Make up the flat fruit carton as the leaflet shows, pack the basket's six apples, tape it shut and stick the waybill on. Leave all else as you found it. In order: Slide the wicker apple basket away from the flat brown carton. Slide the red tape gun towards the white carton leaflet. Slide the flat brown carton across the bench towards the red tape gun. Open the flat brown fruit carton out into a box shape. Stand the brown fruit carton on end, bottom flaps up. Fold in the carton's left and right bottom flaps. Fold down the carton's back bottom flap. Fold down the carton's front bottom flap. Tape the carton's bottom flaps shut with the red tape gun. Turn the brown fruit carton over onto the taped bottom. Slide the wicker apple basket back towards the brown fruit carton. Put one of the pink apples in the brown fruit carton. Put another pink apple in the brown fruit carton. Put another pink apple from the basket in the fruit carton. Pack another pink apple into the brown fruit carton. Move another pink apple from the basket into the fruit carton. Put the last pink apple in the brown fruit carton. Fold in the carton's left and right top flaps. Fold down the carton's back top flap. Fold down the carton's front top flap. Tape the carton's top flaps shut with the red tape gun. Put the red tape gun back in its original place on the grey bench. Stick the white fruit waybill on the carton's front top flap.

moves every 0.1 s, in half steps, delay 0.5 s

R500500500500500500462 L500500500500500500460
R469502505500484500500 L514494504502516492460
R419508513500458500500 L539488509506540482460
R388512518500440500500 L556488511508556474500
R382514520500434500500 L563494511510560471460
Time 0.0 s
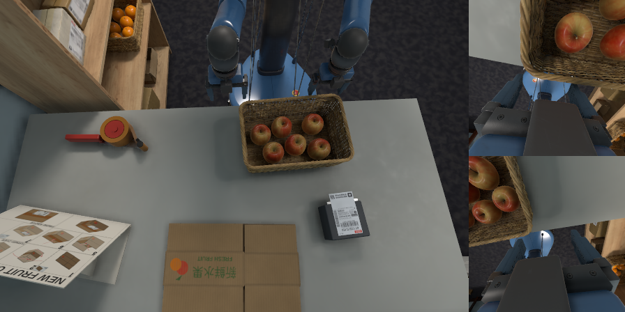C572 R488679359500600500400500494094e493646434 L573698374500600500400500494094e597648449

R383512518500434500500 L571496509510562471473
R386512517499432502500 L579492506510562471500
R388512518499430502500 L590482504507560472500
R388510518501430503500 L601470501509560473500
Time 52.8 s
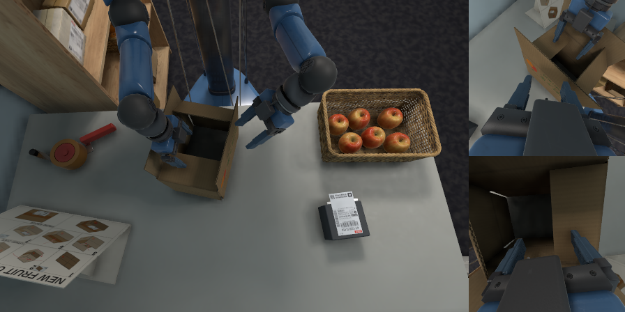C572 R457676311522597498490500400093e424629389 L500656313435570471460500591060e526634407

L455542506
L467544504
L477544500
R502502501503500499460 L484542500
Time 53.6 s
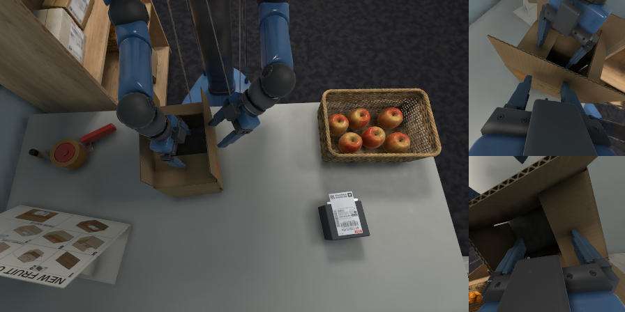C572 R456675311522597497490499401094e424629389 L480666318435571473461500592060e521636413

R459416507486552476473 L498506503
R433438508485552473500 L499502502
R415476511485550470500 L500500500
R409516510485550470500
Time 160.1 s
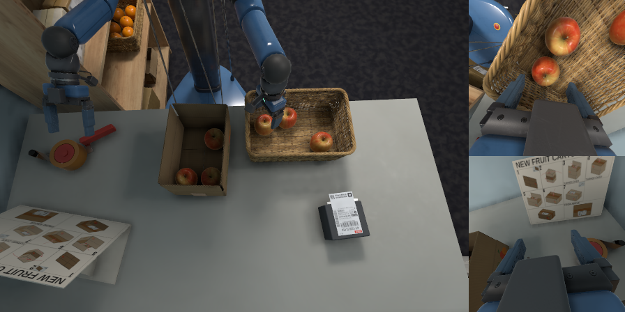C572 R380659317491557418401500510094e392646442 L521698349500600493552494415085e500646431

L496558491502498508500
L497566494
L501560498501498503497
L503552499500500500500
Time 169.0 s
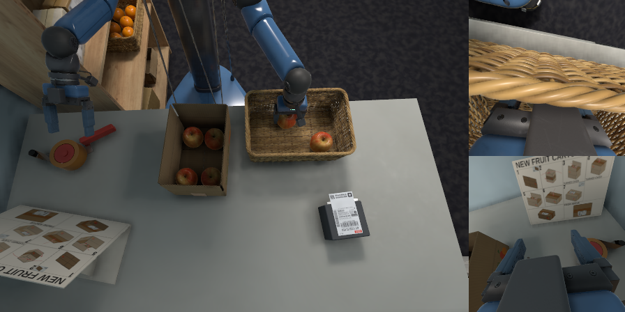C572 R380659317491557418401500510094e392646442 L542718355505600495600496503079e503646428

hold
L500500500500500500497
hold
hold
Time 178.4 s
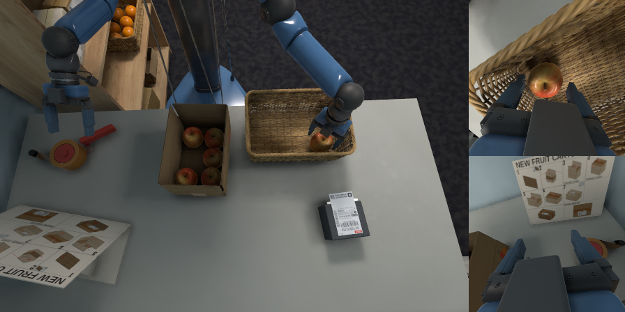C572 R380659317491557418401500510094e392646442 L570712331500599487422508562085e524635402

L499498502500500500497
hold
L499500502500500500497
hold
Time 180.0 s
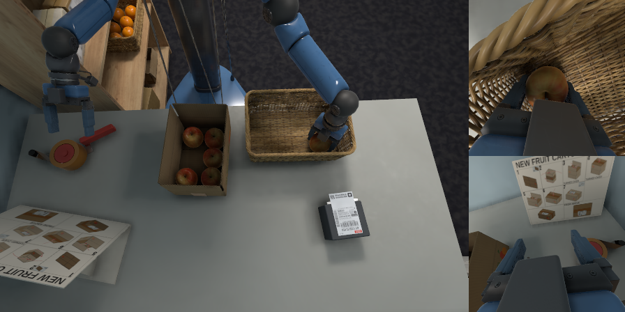C572 R380659317491557418401500510094e392646442 L571716331500599486422509562073e525634401

L414458492503426518500
L411460490502424520500
L409458487502422520500
L404454486503424518500
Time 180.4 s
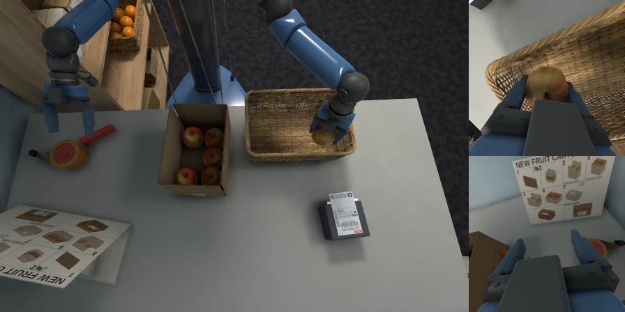C572 R380659317491557418401500510094e392646442 L566695331499599486412506548073e522637404

L401454484502426517500
L400456482502424517500
L398456481503426518500
L396458480503428518500
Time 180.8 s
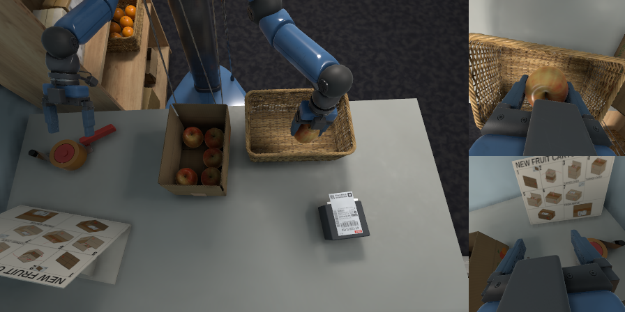C572 R380659317491557419401500510094e392646442 L547686329493599486401492493073e515640407

L396464480504428516500
L396468480504426516500
L396472480504426516500
L396478480504426516500
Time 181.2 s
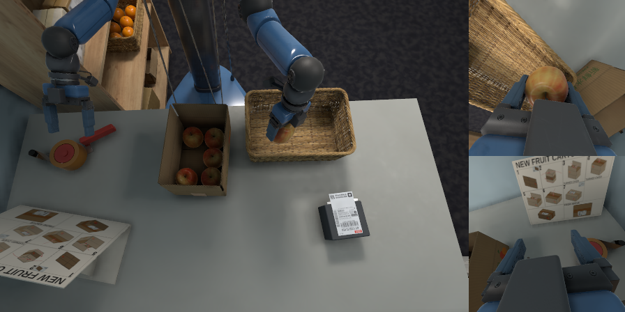C572 R380659317491557418401500510094e392646442 L525677326490598483423481440073e509641409

L397484482503426518500
L396490484503426518500
L400498486503424518500
L401508487505424519500
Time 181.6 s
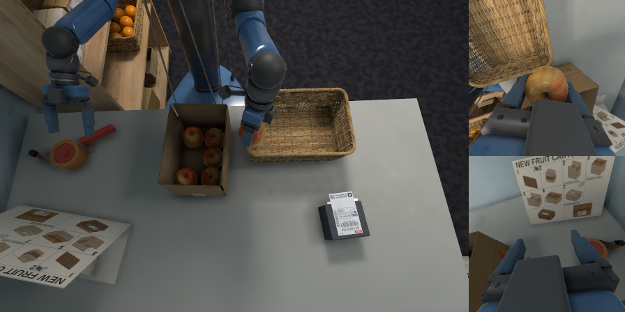C572 R380659317491557418401500510094e392646442 L499669321489597480476477406073e501641407

L405520489505424519500
L413526491503430518500
L449520496500458512500
L484506500500486504500
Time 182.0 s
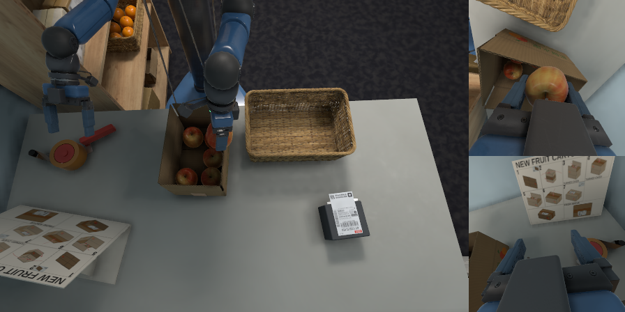C572 R380659317491557418401500510094e392646442 L479667317489596476527480406073e496640405

hold
hold
hold
hold
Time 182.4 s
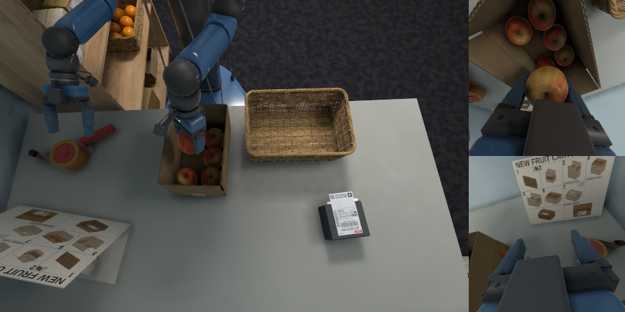C572 R380659317491557419401500510094e392646442 L459672315490596474573489432073e489639403

L499544502510500499500
L495588504520498498500
L489602507525500496500
L482600508527502497500
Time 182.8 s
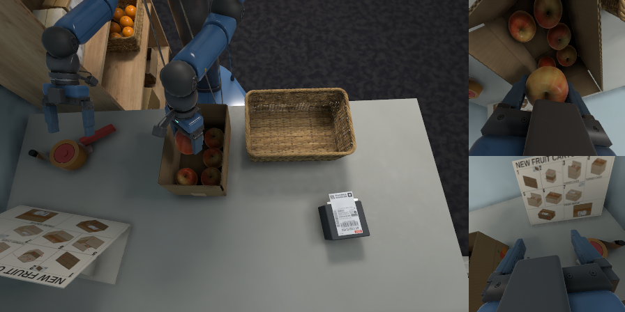C572 R380659317491557418401500510094e392646442 L459672315490596473575490434073e488639403

L479600509524502498500
L480596507520500498500
L488586505510500499500
L497574501
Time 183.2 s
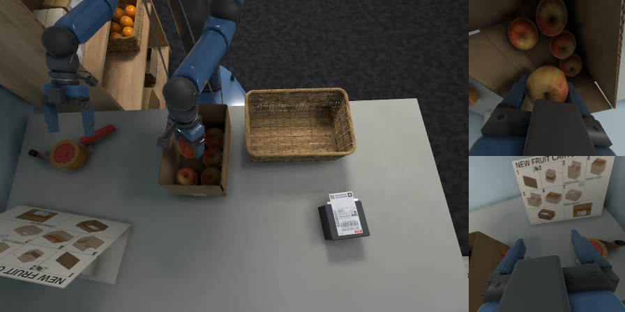C572 R380659317491557418401500510094e392646442 L458685316491598483575495434073e488638402

L502558501
L502542501500500500508
L500522500
hold
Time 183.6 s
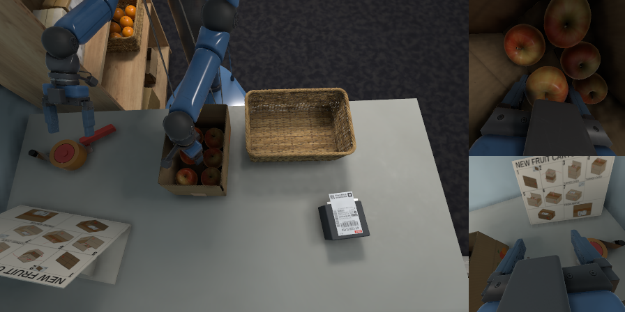C572 R380659317491557419401500510094e392646442 L454707317493600500575505434073e484633392

hold
L501508503500500500500
hold
hold
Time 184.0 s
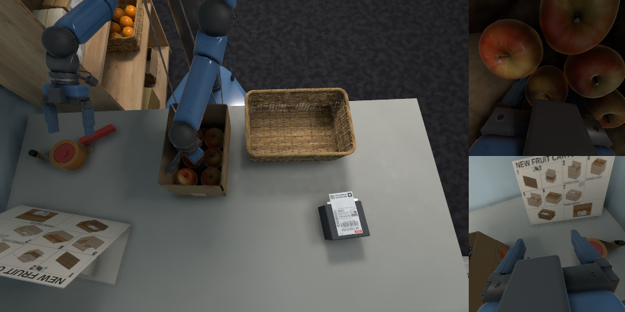C572 R380659317491557418401500510094e392645442 L454718317493600501574505433074e482629386

hold
hold
hold
R533500487508476514500 L501462498
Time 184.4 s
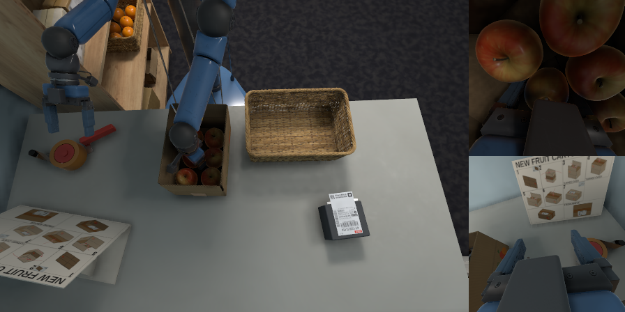C572 R380659317491557419401500510094e392646442 L454720317493600501574505433081e482629386

R567502476516452525500 L504424498
R574508471518446529500 L510404499495500501500
R571514469520446530500 L514392499487500502460
R570512466520444530500 L518384497480498502460
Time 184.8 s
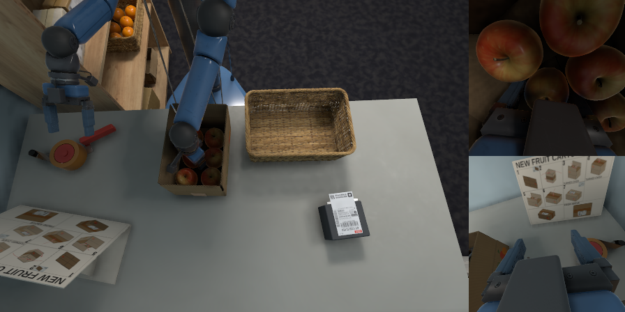C572 R380659317491557418401500510094e392646442 L454719317493600500574505433081e482629386

R571506465517442531500 L522380494471500502460
R573498461516442532500 L516404505472518493460
R576490461516442532500 L505436519476540477460
R579490463517440531500 L498460527481554466460
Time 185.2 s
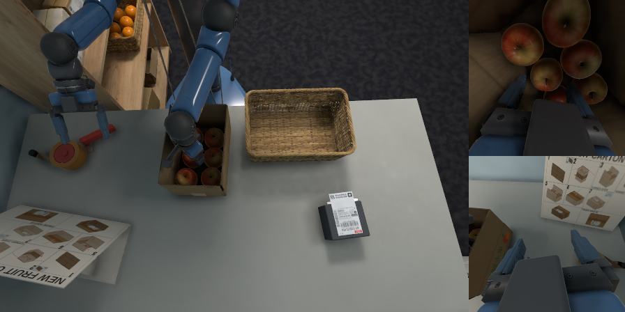C572 R393660311506566425405482476094e391646434 L455702316492600497574503433081e484633392

R583494467517440531500 L495476529483560462460
R588500472517440531500 L492482530483560462500
R585506477517442531500 L492484530483560465500
R555504488510462519500 L493486533483560465500
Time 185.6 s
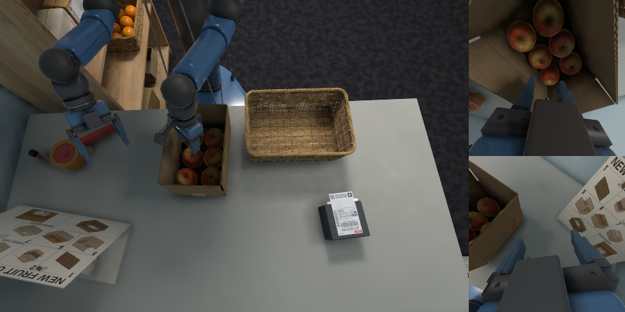C572 R409661303519578441431467435094e392644415 L458680317494597477567487427041e488639403

R522500499503486506500 L492486534482560464500
R502498501 L489486535482560464500
L486484536482558464500
L485486535482558464500
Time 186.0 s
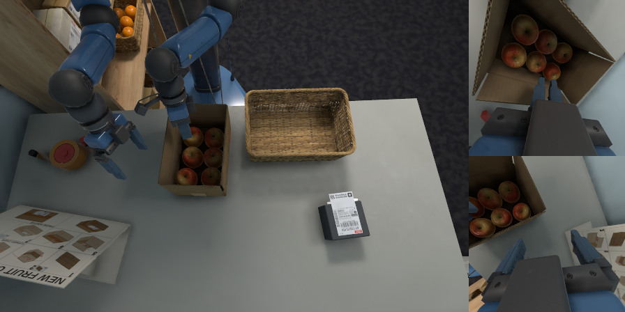C572 R430661295521591464483467407094e401635390 L457674324508592461516461409000e487643415

L485488535482560464500
L485486538482560464500
L486486540483558465500
L482486543482558467500
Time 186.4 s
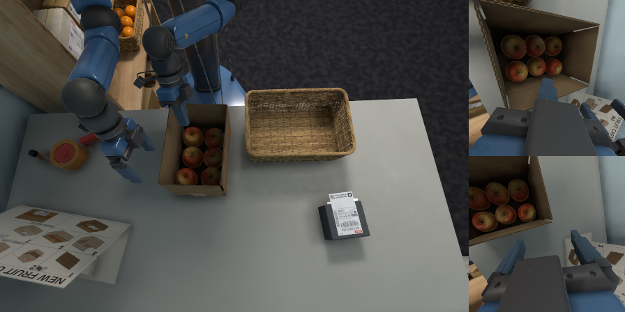C572 R433661295520592467490469406094e403633388 L455671331511584446469452418000e491645424

L480484546481560466500
L479484548482560464500
L479484548482560464500
L478482547482560464500
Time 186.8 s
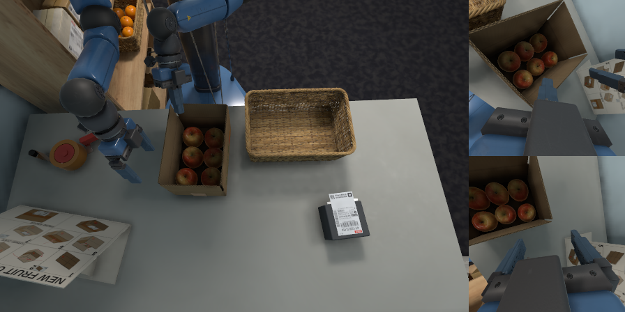C572 R433661295520592467489468406094e402633388 L451668339505572431424457450000e498646436

L480482546483558465500
L487488531488538477500
L493496512495514493500
hold
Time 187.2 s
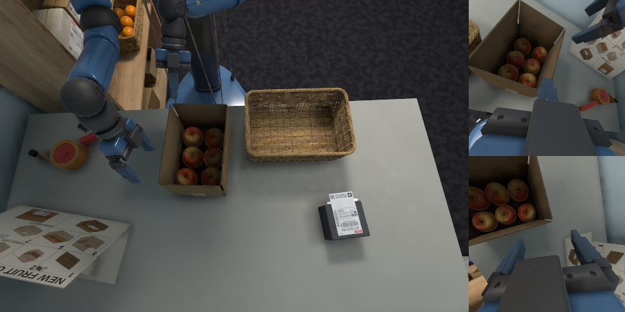C572 R433661295520592467489468406094e402633388 L447664350489563423403478496000e509645447

hold
hold
L501500498500500500500
R499500502 L502500501
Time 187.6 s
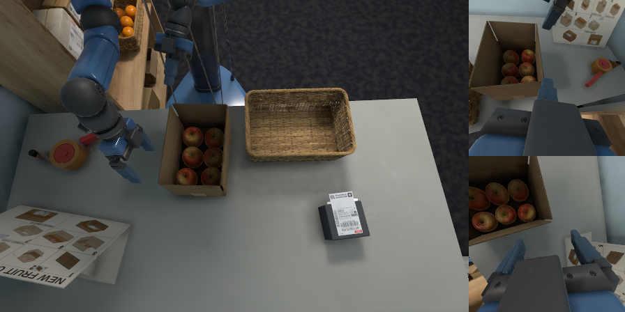C572 R433661295520592467489468406094e402633388 L444661358475558423405500531000e518642453

R496500502
R492500502
hold
hold
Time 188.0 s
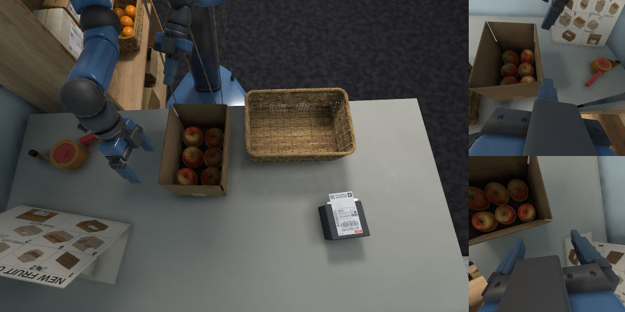C572 R433661295520592467489468406094e402633388 L443661357475558423405500531000e519642453

R500500500
hold
hold
B502509500
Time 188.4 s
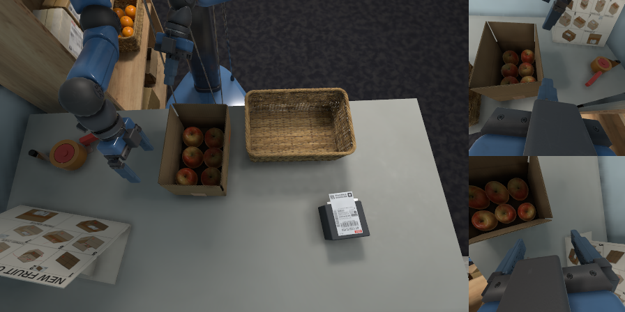C572 R432661295520592467489468406094e402634388 L443661358475558423405500531000e519642453

B505524500
L505500499 B508538500
B509544500
B509544501
B507535501
B503519500
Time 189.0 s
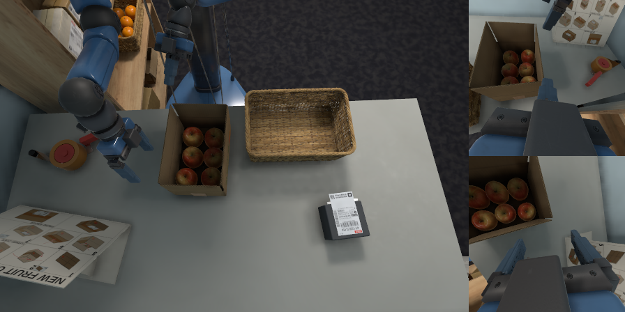C572 R432661295520592467489468406094e403634388 L444661358475558423405500531000e520642453

hold
hold
hold
hold
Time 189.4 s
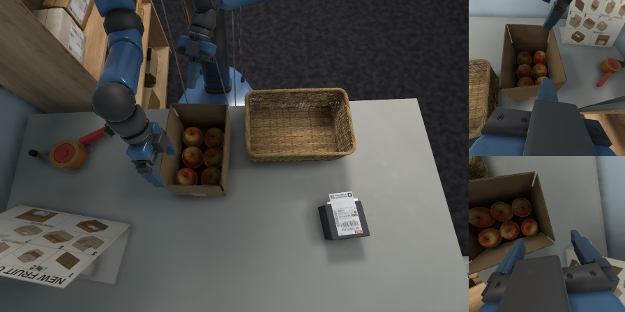C572 R452662292520592467489468406094e421634385 L464661354475558423405500531000e538642450

hold
hold
hold
hold
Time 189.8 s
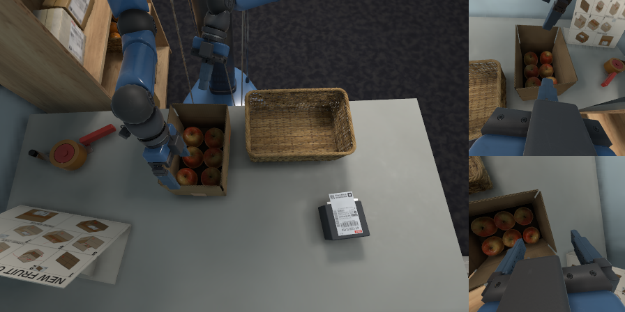C572 R456661291520592467489468406094e426634384 L468661354475558423405500531000e543642450

hold
hold
R500504500 L500504500 B500500500
R504516500e500516500 L504516500e500516500
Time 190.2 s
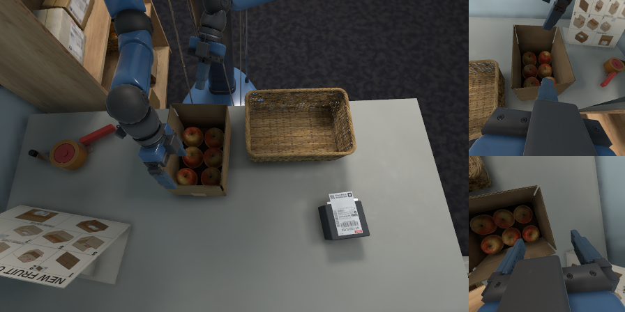C572 R457662291520592467489468406094e426634384 L469661353475558423405500531000e543642449

R504528500e500530500 L504528500e500530500
R503528499e501532498 L503528499e500532500
R498514499e501518498 L498514499e500520500
hold
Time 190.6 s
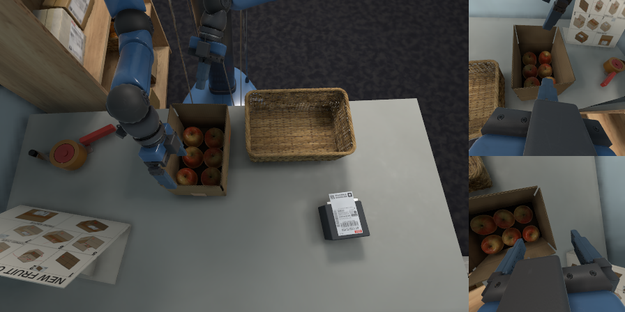C572 R455661292520592467489468406094e426634384 L467661354475558423405500531000e543642449

hold
hold
hold
R502506501502500501500 L501506503503500499500
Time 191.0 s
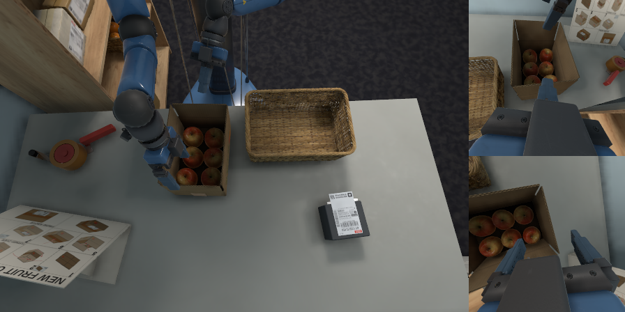C572 R457667291520592467489468406094e426639384 L468667354475558423405500531000e543648450

R497528501513498501500 L498536508515500495500
R496550500523496500500 L495566516528500491500
R497560498526496499500 L499580518531502490500
R499556502523496500500 L502576513527502490500
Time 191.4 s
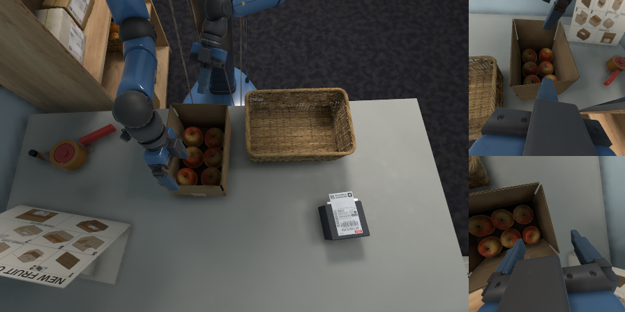C572 R456667291520592467489468406094e426639384 L468667354475558423405500531000e543648449

R502532517513496498500 L503546488516500496500
R503508532 L501512466505500499500
R502498536500500500500 L500498461
R502498536 L498498464
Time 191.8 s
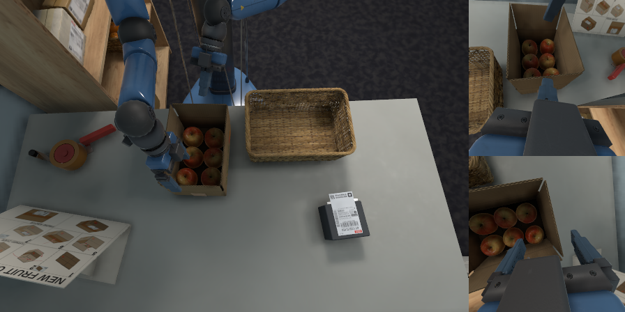C572 R456673292520595476491477403094e426637381 L468674356477567430405500531000e541649448

R501504538 L498502460
R502508540 L497506457
R503514543 L497514457
R502520545 L496520459
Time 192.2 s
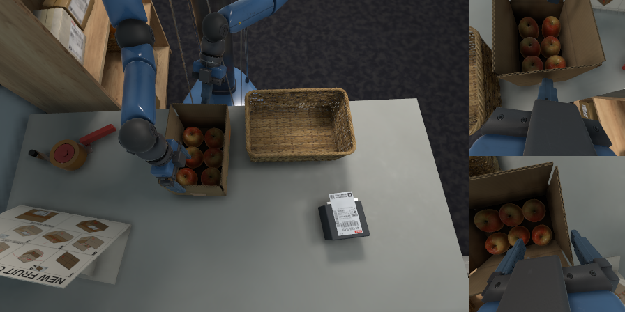C572 R456681296522597487493488401094e426638381 L468685352480577439405500532000e534650445

R501526542507498500500 L497520468
R500528539512498500500 L498518476
R501530535513498498500 L498520480
R500534528514496499500 L499522481
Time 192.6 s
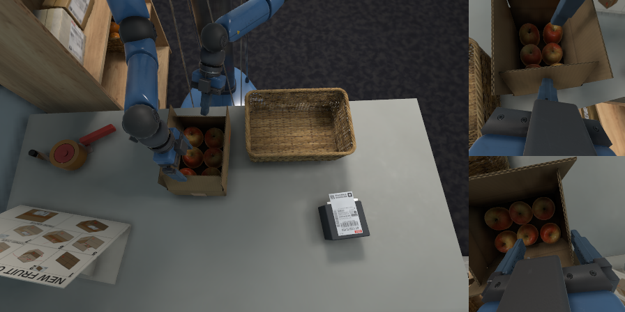C572 R456681303522597486493487401094e425641387 L468687345480577440405500532000e530651441

R500536521513496501500 L498522483
R499534513510498499500 L498520487
R501534510507500500500 L500516493
R500532507 L500512496
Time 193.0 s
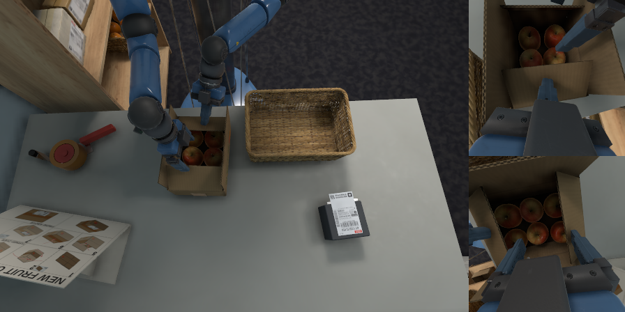C572 R457686311522597490494491401094e424644393 L467691339480577440405500532000e527651438

R500524504
R499516502
R500510500
L500502500
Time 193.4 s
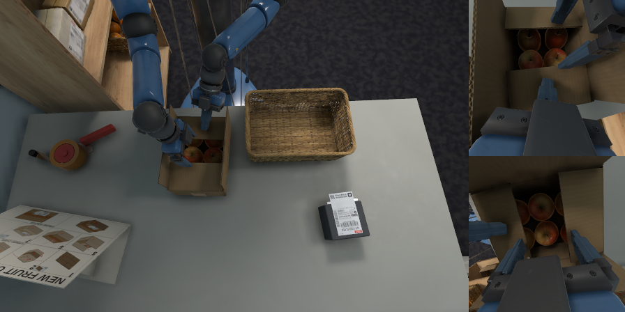C572 R457693316523597498496499400094e424645394 L467695336480577439405500532000e526652437

hold
hold
hold
hold
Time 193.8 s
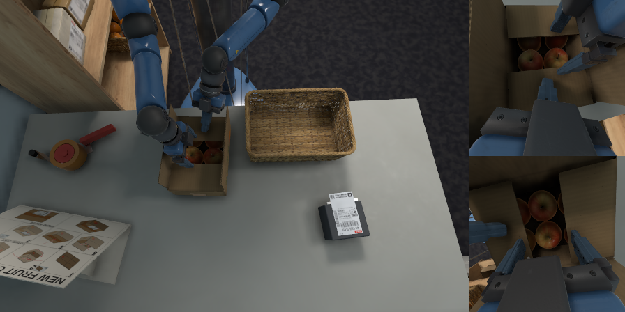C572 R457698317522597499496500400094e424645395 L467696336480577439405500532000e526652436

L502500501
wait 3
L508468514502502501500
L515436522502504501540
L520426502501514503540
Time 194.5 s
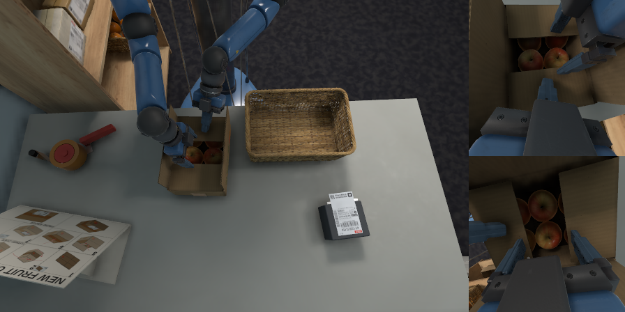C572 R457698317522597499496500400094e424645395 L467697336480576439405500532000e526652437

L526430476504526505540
L532436461505530503540
L537442456505532503540
L545450459506534501528
L553458459505536499500
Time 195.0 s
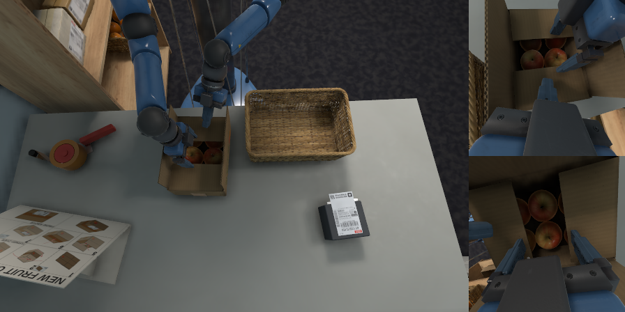C572 R457698317522597499496500400094e424645395 L469688338477577440406499534000e527651439

L561478461505536496500
L568500465503536495500
L566524469500532493500
L558542471498528492500
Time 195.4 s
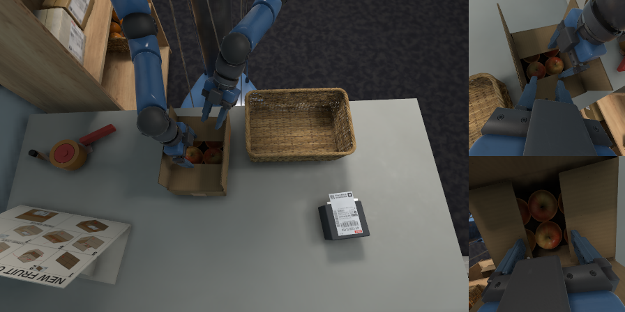C572 R457698317522597499496500400094e424645395 L476675331464578449415495552046e523652434

L541548477496522491500
L517544482498514492500
L488528493499508495500
L463508500
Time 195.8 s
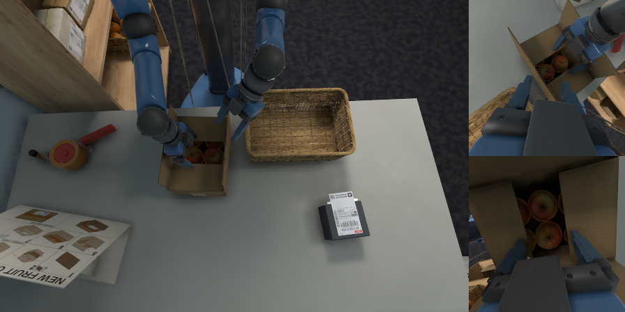C572 R457698317522598499496500400094e424645395 L491671322452581465435495576060e523650417

L452502503
L448502502
L445512503
L441520503
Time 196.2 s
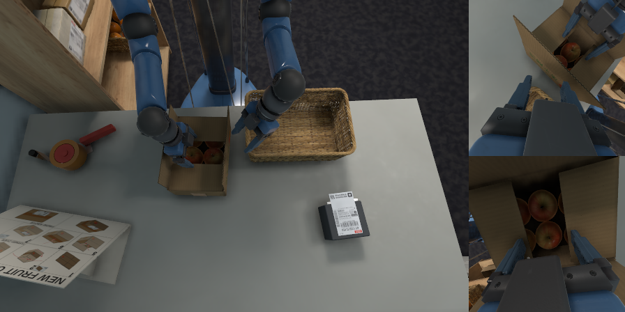C572 R457698317522598499496500400094e424645395 L498681318452583471447499585060e523650413

L445528503
L455532502
L465534501
L474534501
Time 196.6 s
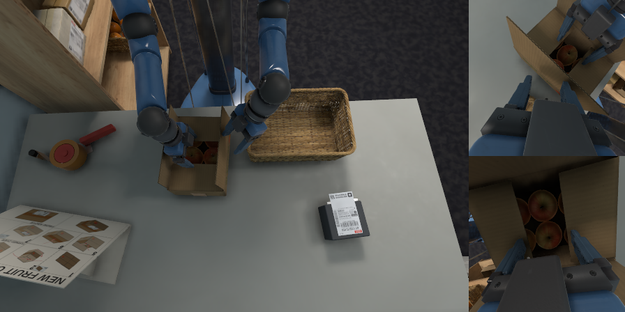C572 R457698317522598499496500400094e424645395 L489682318453583471447500585059e522650413

L479530500
L484528500
L488524500
L493520500
